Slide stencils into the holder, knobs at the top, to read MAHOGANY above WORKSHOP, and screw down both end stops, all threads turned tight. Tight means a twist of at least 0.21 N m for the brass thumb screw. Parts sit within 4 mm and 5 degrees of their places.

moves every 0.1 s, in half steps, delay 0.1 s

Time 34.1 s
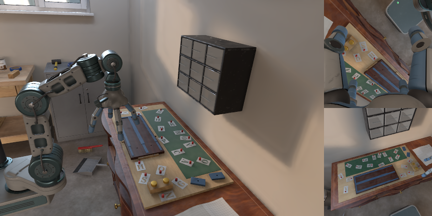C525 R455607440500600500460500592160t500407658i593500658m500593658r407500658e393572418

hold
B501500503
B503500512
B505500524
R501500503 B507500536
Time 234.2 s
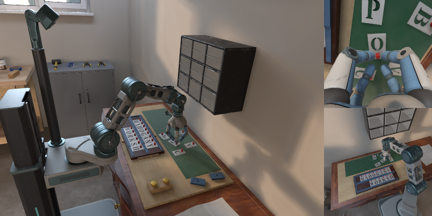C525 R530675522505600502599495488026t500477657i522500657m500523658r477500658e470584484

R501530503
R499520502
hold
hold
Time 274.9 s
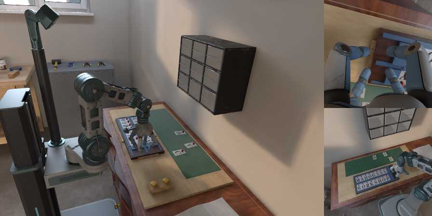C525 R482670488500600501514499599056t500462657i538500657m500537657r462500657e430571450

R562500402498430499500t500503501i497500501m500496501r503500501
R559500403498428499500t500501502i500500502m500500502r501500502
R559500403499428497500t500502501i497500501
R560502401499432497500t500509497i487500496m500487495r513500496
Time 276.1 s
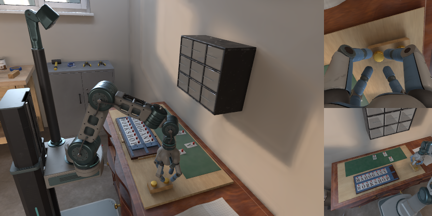C525 R512671438500600500421500562041t500470658i530500657m500530658r470500657e446576442

hold
R499516502
R497530501
R497530501
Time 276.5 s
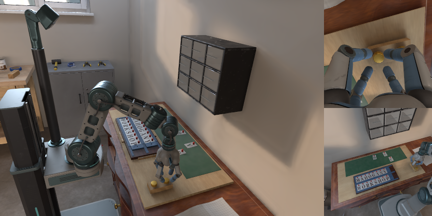C525 R512673438500600500421500562041t500470658i530500657m500530658r470500657e446576442

R498520499
R498510499
R500504500
hold
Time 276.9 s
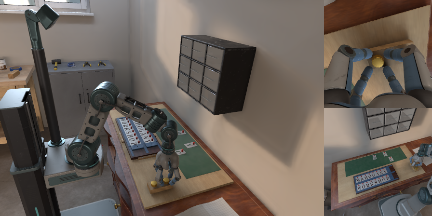C525 R511676438500600500422500562041t500470658i530500657m500530658r470500657e448577442

Rt500506500i496500500m500495500r505500500
hold
Rt500506500i496500500m500495500r505500500
Rt500506500i496500500m500495500r505500500
Rt500506500i496500500m500495500r505500500
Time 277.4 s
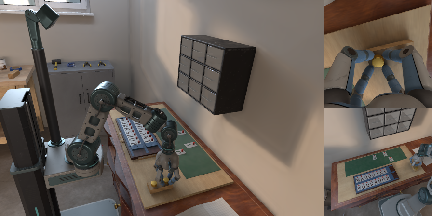C525 R511677438500600500422500562031t500475658i527500657m500526658r474500657e448577442

Rt500506500i496500500m500495500r505500500
Ri496500500m500495500r505500500
Rt500500499i496500500m500500499r502500500
Rt500500499i495500500m500500499r500500499
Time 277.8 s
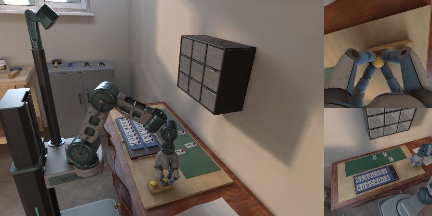C525 R511676438500600500422500562023t500480659i522500657m500522659r479500658e448577442

Rt500505498i497500499m500494498r504500498
Rt500510496i493500496m500488495r511500495
Rt500511496i491500495m500486495r513500495
Ri490500495
Rt500509496
Rm500487494
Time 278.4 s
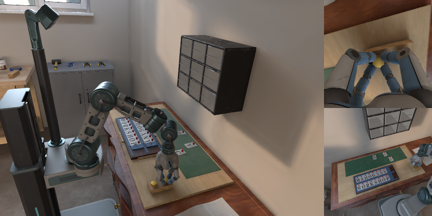C525 R511676438500600500422500562021t500481658i520500657m500521658r480500657e448577442

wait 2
R500482500
R498464504
R494452519500496500500
R490454541500490500500
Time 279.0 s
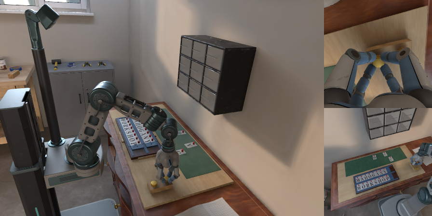C525 R511673439501600500422500562021t500481658i520500657m500521658r480500658e446576442

R483470567500484500500e477494514
R477488581499478502500t500510496i489500495m500485494r513500494
R476498583501472503500t500511495i488500494m500484492r515500493
R478500584502468501500t500512495i486500493m499482492r516500492
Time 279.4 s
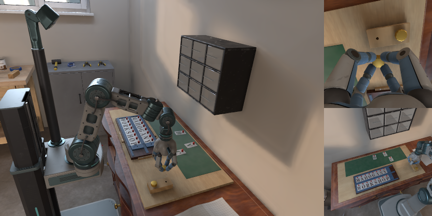C525 R508666451501600500415501553021t500481658i520500657m500521658r480500658e441575445

R477500581500468500500
R478498580500468500500
R479500578502466501500
R480500576502466501500
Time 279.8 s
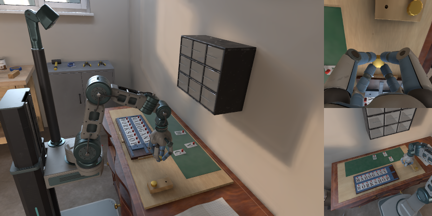C525 R503666468500600499405500532021t500482658i520500657m500521658r480500658e439573450

R480500576500466500500
R481500579500468500500
R479500578502468501500
R478498580502468501500
